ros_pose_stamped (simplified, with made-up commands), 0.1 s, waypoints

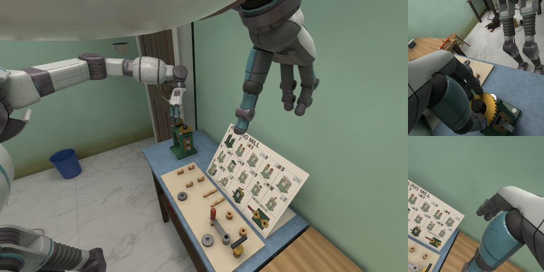R 579 -380 566, 0 0 -100, 100 0 0, 119, tips 21 -14 152, 30 130 154, 6 130 155. L 699 314 216, -2 -3 -100, 58 81 -3, 38, tips 20 -25 154, 34 -84 155, 9 -83 154. Camera 310 -566 721, 46 70 -56, 83 -55 -1
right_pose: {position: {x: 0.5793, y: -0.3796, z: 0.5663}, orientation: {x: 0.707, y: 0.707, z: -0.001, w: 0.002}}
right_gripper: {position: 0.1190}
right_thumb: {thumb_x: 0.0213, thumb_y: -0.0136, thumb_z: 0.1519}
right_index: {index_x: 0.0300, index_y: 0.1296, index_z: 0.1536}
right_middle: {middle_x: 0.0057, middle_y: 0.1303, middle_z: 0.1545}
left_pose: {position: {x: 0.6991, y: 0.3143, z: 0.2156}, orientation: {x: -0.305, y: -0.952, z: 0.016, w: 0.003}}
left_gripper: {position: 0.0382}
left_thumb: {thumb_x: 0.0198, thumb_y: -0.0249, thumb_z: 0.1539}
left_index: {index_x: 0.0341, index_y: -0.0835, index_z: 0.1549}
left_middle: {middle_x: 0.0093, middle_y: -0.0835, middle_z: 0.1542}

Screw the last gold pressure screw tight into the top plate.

right_pose: {position: {x: 0.5784, y: -0.3806, z: 0.5664}, orientation: {x: 0.707, y: 0.707, z: 0.000, w: 0.000}}
right_thumb: {thumb_x: 0.0212, thumb_y: -0.0135, thumb_z: 0.1519}
left_pose: {position: {x: 0.7014, y: 0.3179, z: 0.2182}, orientation: {x: -0.288, y: -0.958, z: 0.017, w: 0.003}}
left_gripper: {position: 0.0134}
left_thumb: {thumb_x: 0.0220, thumb_y: -0.0504, thumb_z: 0.1481}
left_middle: {middle_x: 0.0095, middle_y: -0.0835, middle_z: 0.1543}
